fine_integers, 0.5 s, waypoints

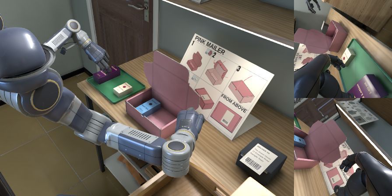R 478 -325 188, 60 14 -79, 58 60 55, 43, tips 15 18 124, 23 76 125, 6 76 125, -10 40 66, -21 39 59. L 522 295 96, 44 0 -90, -1 100 0, 70, tips 15 -4 125, 24 -89 126, 6 -89 125, -10 -41 66, -21 -39 59. Base. Camera 5 -684 789, 49 60 -63, 77 -63 -1
47850,-32539,18847,10903,23189,5461,4333,1511,1769,12431,2340,7610,12500,605,7594,12536,-969,4023,6644,-2121,3920,5941,52155,29475,9640,-80,26867,-35,6993,1521,-420,12459,2398,-8900,12552,640,-8926,12531,-1007,-4055,6605,-2099,-3934,5940,0,0,0

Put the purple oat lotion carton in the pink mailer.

47848,-32515,18866,10904,23187,5458,4344,1524,1765,12439,2350,7650,12521,603,7611,12540,-975,4060,6634,-2067,3921,5941,52308,33248,9249,-84,26879,21,7044,1450,-390,12452,2393,-8976,12542,637,-8946,12533,-1009,-4059,6549,-2125,-3941,5890,-1,-1,0
